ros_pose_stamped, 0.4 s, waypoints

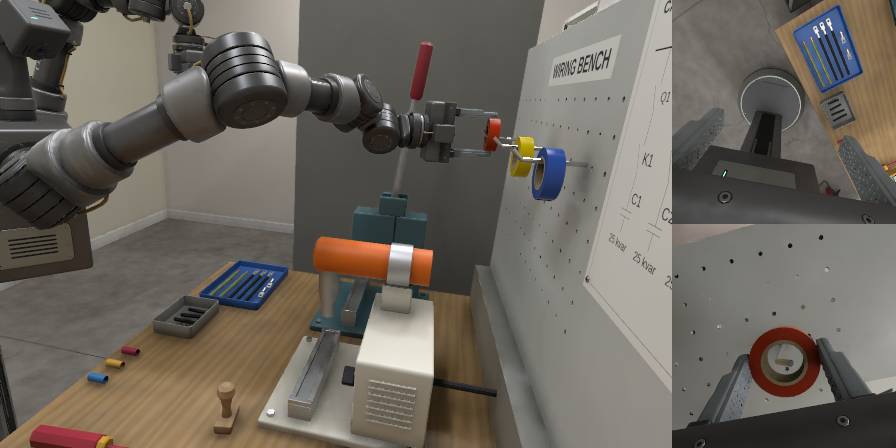R 784 -559 1328, 84 -55 0, 0 0 100, 61. L 387 -17 1341, 0 0 -100, 0 -100 0, 110. Camera 73 -1048 1384, 57 77 -30, 81 -58 5
right_pose: {position: {x: 0.7838, y: -0.5585, z: 1.3278}, orientation: {x: 0.623, y: 0.336, z: 0.337, w: 0.621}}
right_gripper: {position: 0.0610}
left_pose: {position: {x: 0.3866, y: -0.0167, z: 1.3410}, orientation: {x: -1.000, y: 0.000, z: 0.000, w: 0.000}}
left_gripper: {position: 0.1100}

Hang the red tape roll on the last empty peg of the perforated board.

right_pose: {position: {x: 0.8007, y: -0.5782, z: 1.3176}, orientation: {x: 0.622, y: 0.337, z: 0.335, w: 0.622}}
right_gripper: {position: 0.0511}
left_pose: {position: {x: 0.3865, y: -0.0170, z: 1.3411}, orientation: {x: -1.000, y: 0.000, z: 0.000, w: 0.000}}
